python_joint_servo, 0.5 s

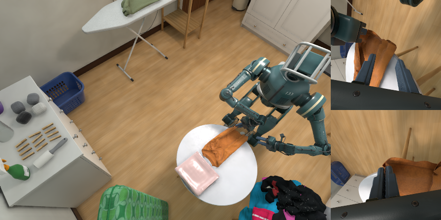R joints 75 7 -96 106 64 -115 96, 363 -38 749, 23 -44 -87, 1 89 -45, 2. L joints 19 53 -24 121 93 -73 43, 368 140 796, 3 -74 -67, -2 67 -74, 38. Torso joints 261. Base. Camera 1215 -14 2134, -34 -33 -88, -73 68 2
right.servo_j([1.304, 0.118, -1.674, 1.843, 1.115, -2.005, 1.669])
right.gripper.move(0.002)
left.servo_j([0.334, 0.924, -0.425, 2.119, 1.630, -1.270, 0.748])
left.gripper.move(0.038)
torso.move(0.261)
base.move(0.000, 0.000, 0.000)

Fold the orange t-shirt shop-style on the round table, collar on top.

right.servo_j([1.341, 0.090, -1.779, 1.835, 1.085, -1.928, 1.704])
right.gripper.move(0.000)
left.servo_j([0.333, 0.924, -0.425, 2.119, 1.630, -1.269, 0.747])
